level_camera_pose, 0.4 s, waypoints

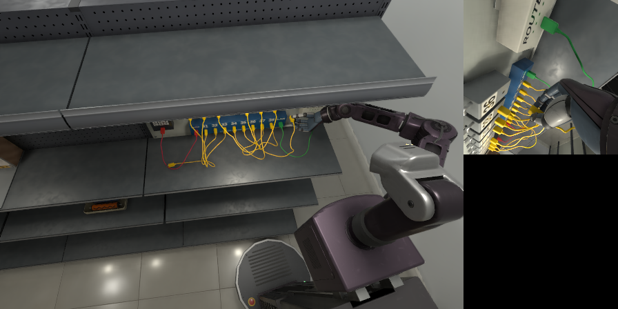R 252 751 603, -99 8 15, 9 100 2, 9, tips 14 27 105, 19 49 106, 4 48 106, -11 43 102, -23 42 92. Base. Camera 2001, -1 87 50, 100 1 0
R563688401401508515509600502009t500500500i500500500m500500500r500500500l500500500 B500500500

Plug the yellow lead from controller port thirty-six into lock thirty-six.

R562688405401507515508599507000t500518494i499489496m500494497r500499499
